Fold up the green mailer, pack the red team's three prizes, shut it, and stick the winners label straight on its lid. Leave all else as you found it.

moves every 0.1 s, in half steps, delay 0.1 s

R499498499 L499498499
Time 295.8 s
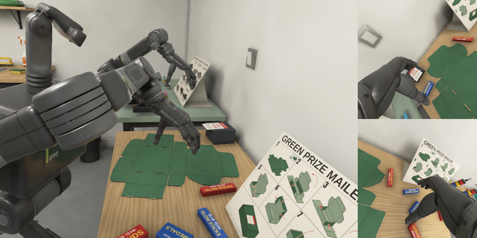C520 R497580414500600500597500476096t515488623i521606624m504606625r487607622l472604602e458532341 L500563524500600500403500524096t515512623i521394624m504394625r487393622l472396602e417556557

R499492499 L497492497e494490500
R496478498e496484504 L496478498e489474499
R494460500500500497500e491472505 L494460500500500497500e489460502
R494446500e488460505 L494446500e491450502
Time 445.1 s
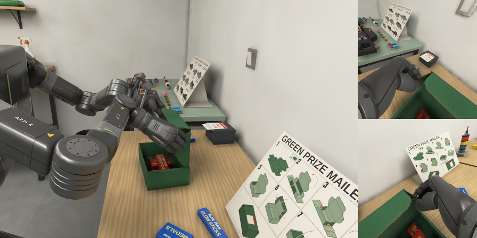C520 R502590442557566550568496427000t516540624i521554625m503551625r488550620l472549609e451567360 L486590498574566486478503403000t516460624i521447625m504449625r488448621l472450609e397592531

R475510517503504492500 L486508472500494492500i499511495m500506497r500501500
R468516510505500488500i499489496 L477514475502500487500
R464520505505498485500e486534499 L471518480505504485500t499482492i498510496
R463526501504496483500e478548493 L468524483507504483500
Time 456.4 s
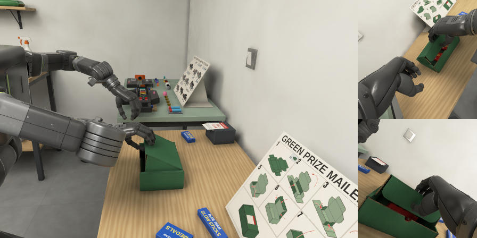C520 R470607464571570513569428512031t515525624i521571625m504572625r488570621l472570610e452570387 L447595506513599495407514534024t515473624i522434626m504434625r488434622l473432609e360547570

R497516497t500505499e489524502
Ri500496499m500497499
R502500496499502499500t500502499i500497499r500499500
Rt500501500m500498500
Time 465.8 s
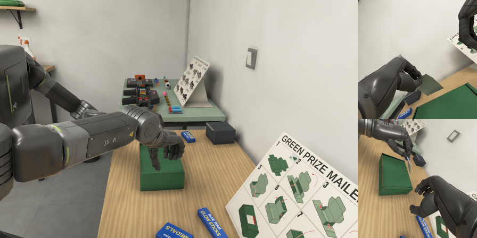C520 R489594414509598519544479587040t515519624i521574625m504574625r487575622l472577609e431543321 L483591463581557513443582492000t515459623i522449625m504448625r488454620l473451609e393599524

R497496500
hold
hold
L497498503
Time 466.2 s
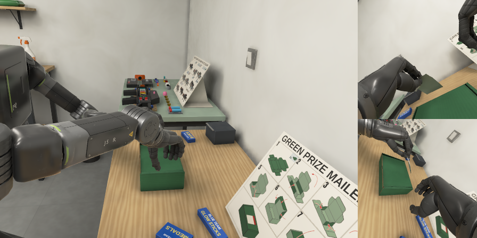C520 R489594414509598519544479587040t515519624i521574625m504574625r487575622l472577609e431543320 L483591463581557513443582492000t515459623i522449625m504448625r488454620l473451609e393599524

hold
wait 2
L487532501
L473564500
L463570498
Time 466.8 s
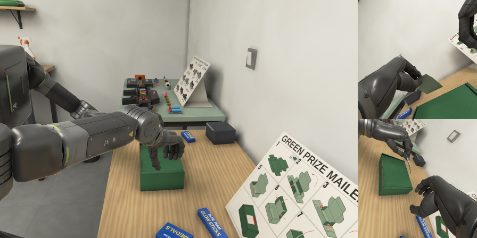C520 R489594414509598519544479587040t515519624i521574625m504574625r487575622l472577609e431543320 L482595463581557513443582492000t515459623i522449625m504448625r488454620l473451609e389602524

L463550495e470518503
L476526497e486506502
L489510499
hold
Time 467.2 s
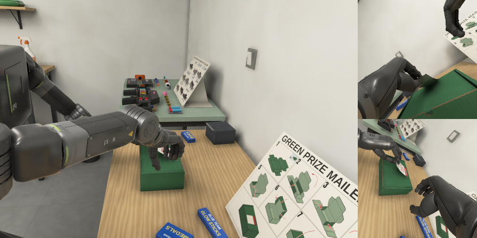C520 R488594414509598519544479587040t515519624i521574625m504574625r487575622l472577609e431543320 L476604463581557512444582492000t515459623i522449625m504448625r488454620l473451609e385604525

hold
R501502534494486500500 L502498496500494500500
R504506564490470501500 L505500490500488500500
R507508582489464502500 L500506492500490500500
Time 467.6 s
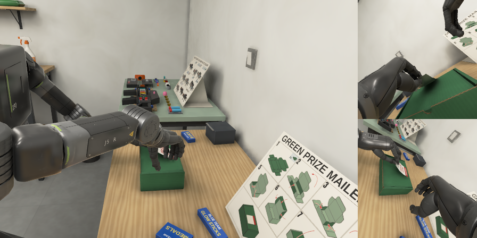C520 R489595418508598517539481590040t515519624i521574625m504574625r487575622l472577609e436543326 L476604462581557515444582490000t515459623i522449625m504448625r488454620l473451609e386605522

R507508582489464502500e563500578 L496512498
R506506581487464501500 L490514501
R504504580487464501500 L489516499
R504506580487464501500 L489516499
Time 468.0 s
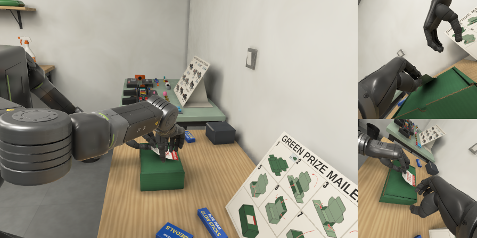C520 R490597432503599511517489598040t515519624i521574625m504574625r487575622l472577609e446544338 L476607461580557517444582489000t515459623i522449625m504448625r488454620l473451609e385607520

R504508580489466502500 L490520498
R501516588490470501500 L492518500
R498522596492474500500e528508612 L493518501
R492528593494484500500e518508597 L494514503
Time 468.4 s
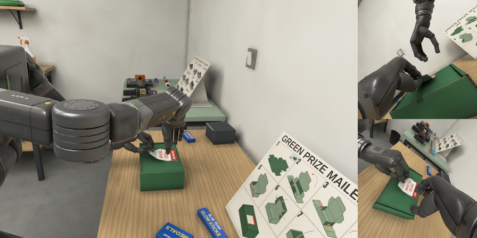C520 R491600451500600502490498600040t515519624i521574625m504574625r487575622l472577609e456547365 L474611460581557517444582489000t515459623i522450625m504447625r488454620l473451609e383608520

R490528579e510510577 Lt501484494m500509497
R492520545
R496506517 L501506504
hold
